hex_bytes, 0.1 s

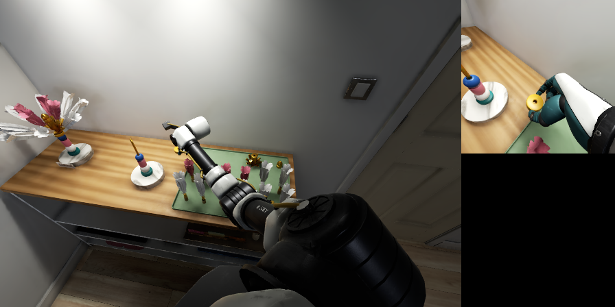R -227 599 611, -39 91 -10, -21 2 98, 23, tips 15 20 124, 15 73 125, 6 44 64, -10 42 57, -22 41 52. Base. Head -46 46. Camera 1551, 0 72 69, 100 0 0

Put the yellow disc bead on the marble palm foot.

92A7EA7AE7A58088B0E9B800800800800800800800800800800800800800800800800800800800800
